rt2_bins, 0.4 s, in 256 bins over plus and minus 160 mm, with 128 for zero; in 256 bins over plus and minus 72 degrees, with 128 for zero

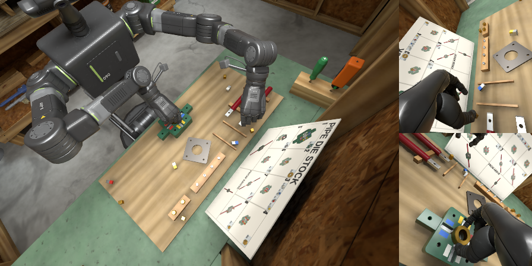R 442 9 62, -4 -1 -100, 100 0 -4, 22, tips 15 21 124, 15 70 125, 6 45 63, -10 42 56, -22 42 51. L 686 151 129, 0 0 -100, -50 86 0, 22, tips 15 -21 125, 15 -72 126, 6 -44 75, -10 -40 67, -22 -39 60. Base. Camera 819 -164 742, -33 25 -91, 76 64 -10

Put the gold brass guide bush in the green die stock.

0 127 128 125 128 127 128 238 128 128 128 128 128 128 128 128 128 128 128 128 128 128 128 128 128 128 128 128 128 197 128 128 128 128 128 128 128 128 128 128 128 128 128 128 128 128 128 128
